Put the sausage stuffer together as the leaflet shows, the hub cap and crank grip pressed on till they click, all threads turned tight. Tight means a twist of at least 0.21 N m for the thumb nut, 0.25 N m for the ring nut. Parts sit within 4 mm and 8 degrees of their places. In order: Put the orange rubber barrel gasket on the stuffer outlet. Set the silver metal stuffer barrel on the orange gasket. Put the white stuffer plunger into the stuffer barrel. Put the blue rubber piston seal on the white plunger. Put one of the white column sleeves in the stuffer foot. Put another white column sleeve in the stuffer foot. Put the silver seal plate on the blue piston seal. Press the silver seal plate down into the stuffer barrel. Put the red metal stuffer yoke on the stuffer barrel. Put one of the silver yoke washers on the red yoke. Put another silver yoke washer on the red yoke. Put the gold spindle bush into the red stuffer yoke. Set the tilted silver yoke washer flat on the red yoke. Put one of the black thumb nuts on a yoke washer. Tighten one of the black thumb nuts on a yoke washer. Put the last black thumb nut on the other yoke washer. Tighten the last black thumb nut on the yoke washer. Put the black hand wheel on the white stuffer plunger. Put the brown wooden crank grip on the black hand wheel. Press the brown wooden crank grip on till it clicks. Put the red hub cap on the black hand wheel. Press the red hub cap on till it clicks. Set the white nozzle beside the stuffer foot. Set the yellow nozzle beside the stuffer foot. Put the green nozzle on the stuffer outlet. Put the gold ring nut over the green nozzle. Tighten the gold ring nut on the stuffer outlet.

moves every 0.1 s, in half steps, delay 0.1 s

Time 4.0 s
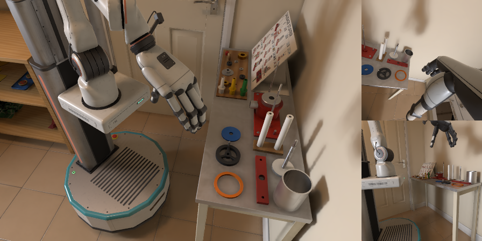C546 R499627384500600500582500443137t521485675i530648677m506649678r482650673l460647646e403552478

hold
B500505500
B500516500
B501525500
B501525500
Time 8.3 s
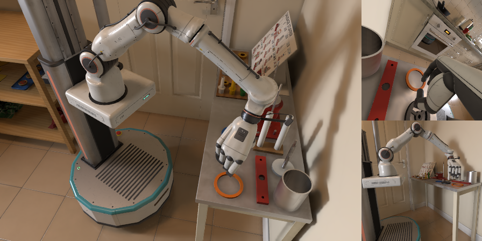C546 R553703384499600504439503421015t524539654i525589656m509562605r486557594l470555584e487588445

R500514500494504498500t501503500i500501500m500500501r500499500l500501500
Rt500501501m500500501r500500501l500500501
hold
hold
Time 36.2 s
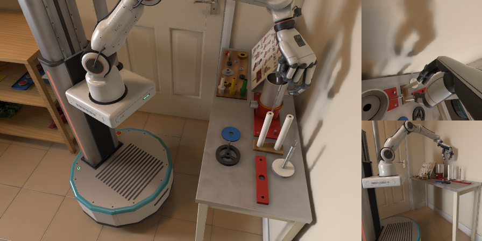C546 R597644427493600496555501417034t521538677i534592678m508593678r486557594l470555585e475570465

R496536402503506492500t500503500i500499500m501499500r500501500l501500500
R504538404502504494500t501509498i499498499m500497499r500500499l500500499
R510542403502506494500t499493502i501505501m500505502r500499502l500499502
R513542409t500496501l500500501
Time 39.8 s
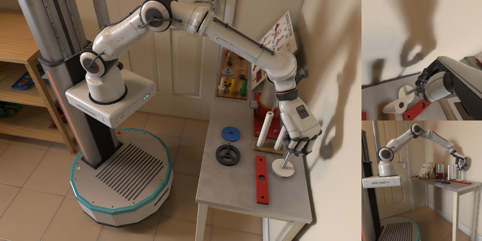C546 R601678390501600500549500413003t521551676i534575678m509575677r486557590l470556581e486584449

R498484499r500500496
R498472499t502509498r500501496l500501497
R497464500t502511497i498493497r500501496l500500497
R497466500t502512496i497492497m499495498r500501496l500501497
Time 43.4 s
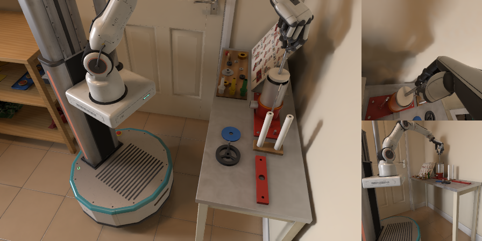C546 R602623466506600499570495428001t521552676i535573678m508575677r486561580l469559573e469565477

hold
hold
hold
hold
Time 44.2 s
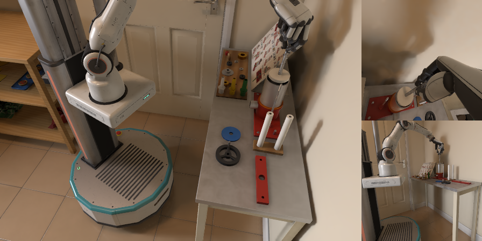C546 R602623465506600499570495428000t521552676i535573678m508575677r486561580l469559573e468565477

R496498505496500502500
R495498509490500503500
hold
hold
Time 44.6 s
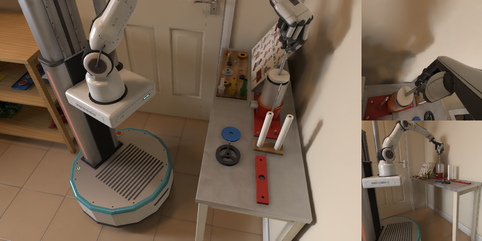C546 R602623466505600495570493429000t521552676i535573678m508575677r486561580l469559573e469565478

hold
hold
R496494502497500500500
R495494503496500502500
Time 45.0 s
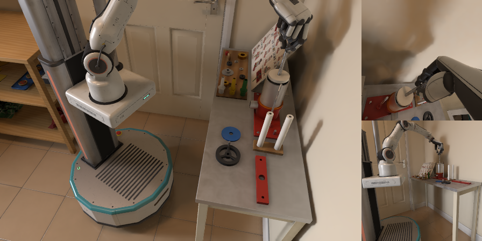C546 R602623466505600494570493429000t521552676i535573678m508575677r486561580l469559573e469565478

R498496503496500502500t505512496
hold
hold
hold
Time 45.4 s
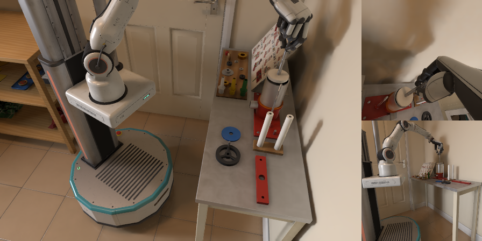C546 R602623467504600492570492429001t522552676i535573678m508575677r486561580l469559573e470566479

R496496499
hold
R496498499
hold
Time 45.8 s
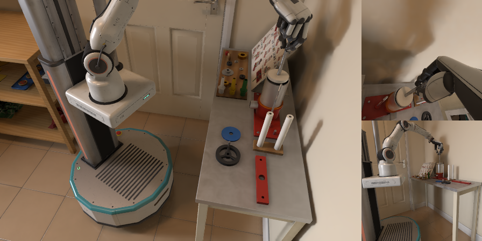C546 R602623467504600492570492429001t522552676i535573678m508575677r486561580l469559573e470566479

hold
R497496500
R497502500
R497508500
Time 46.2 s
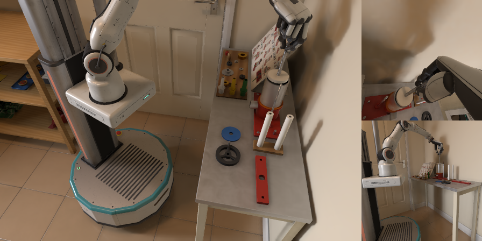C546 R602624467504600492570492429001t522552676i535573678m508575677r486561580l469559573e470566479

R496512499
R496510499
hold
hold
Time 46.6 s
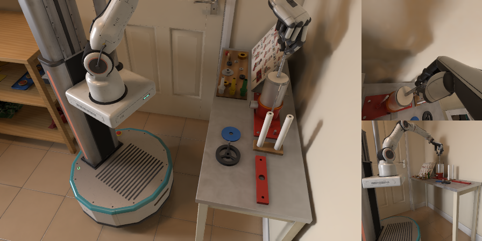C546 R602627467504600492570492429001t522552676i535573678m508575677r486561580l469559573e470566479

hold
hold
R498520499
R498544499
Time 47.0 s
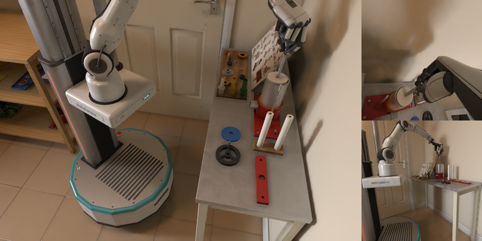C546 R602628467504600492570492429001t522552676i535573678m508575677r486561580l469559572e470566479

R497562500
R497562500
R497564500
R497560500
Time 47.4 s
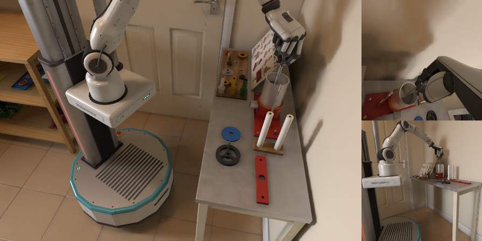C546 R602643467503600492570492429001t522552676i535573678m508575677r486561580l469559573e471567479

R496546499
R496534499t503509498i497492497m500498499
R497516500t501503499i499497499m500499500
R497504500t500499500i500501500m500501500
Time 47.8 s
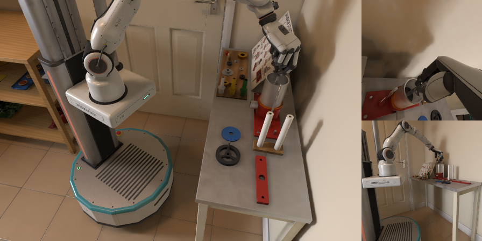C546 R602651467504600492570492429002t522552676i534574678m508575678r486561580l469559573e472568479

Rt500499500i500501500m500502500
Rt500498500i500502500m500502500
Rt500498500i500502500m500503500
Rt500495500i500508500m500508500r500499502l500499502
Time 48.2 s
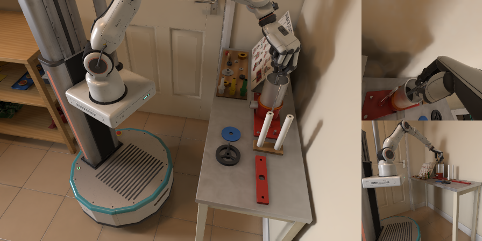C546 R602651467504600492570492429007t521549676i535576679m508577678r486561580l469559573e472568479

Rt500492500i501514499m500514500r500500505l500500504
Rt500494500i499514499r500499506l500499505
Rt500498500i499506500m500505500r500495506l502496506
Rt500501500r500496506l502496505
